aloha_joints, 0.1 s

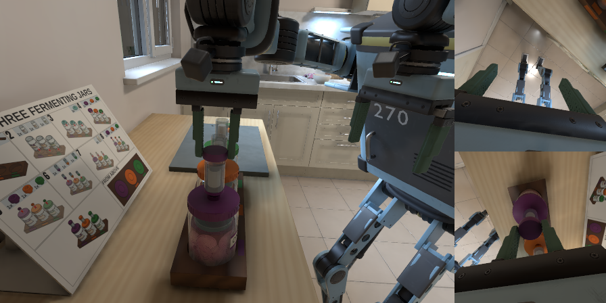R joints 119 -5 -82 44 88 -100 -17, 601 19 238, 1 0 -100, 92 -40 1, 39. L joints 132 35 -90 129 -71 89 -86, 336 107 244, 0 0 -100, 0 -100 0, 110. Torso joints 439. Base. Camera 725 355 396, -36 -84 -41, -93 37 5
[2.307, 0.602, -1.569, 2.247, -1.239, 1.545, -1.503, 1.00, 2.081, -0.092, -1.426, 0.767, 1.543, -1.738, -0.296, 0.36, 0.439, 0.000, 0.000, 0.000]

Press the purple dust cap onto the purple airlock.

[2.307, 0.603, -1.568, 2.248, -1.239, 1.545, -1.503, 1.00, 2.072, -0.081, -1.426, 0.789, 1.540, -1.733, -0.286, 0.00, 0.439, 0.000, 0.000, 0.000]
